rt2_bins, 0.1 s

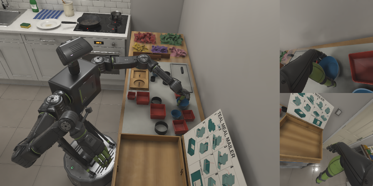R 434 -373 308, 0 0 -100, 100 0 0, 96, tips 15 -12 123, 21 106 124, 4 106 125, -13 107 122, -28 104 102. L 652 388 57, 1 0 -100, -49 -87 -1, 90, tips 16 5 125, 21 -101 126, 4 -99 126, -13 -95 121, -28 -95 107. Base. Camera 770 -729 1140, -28 67 -69, 90 43 5

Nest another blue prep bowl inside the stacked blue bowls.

0 128 128 128 128 128 128 0 128 128 128 128 128 128 128 128 128 128 128 128 128 128 128 128 128 128 128 128 128 55 128 128 128 128 128 128 128 128 128 128 128 128 128 128 128 128 128 128
